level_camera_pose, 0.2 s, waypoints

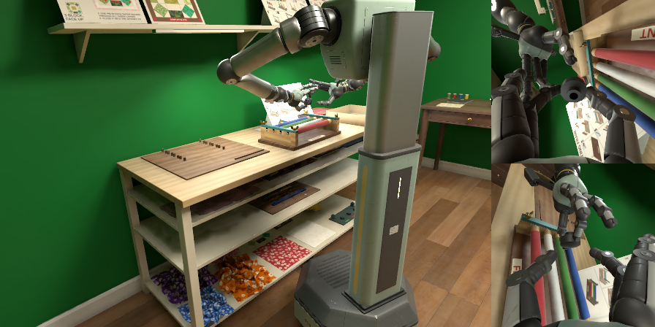R 370 264 1731, -95 27 -16, -30 -71 63, 51, tips 0 -35 145, 23 99 133, 0 34 146, -23 102 129. L 317 276 1712, 72 26 65, -38 92 5, 34, tips 0 28 145, 23 -78 145, 0 -24 146, -23 -77 145. Base. Camera 503, -2 34 94, 100 5 0
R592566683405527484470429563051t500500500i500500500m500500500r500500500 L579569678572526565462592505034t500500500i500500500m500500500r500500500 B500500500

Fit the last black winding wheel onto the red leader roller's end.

R591566682405527484470429563052i500505495m500501500 L579569678572526565462592505019t500489497i500499500m500517495r500499500
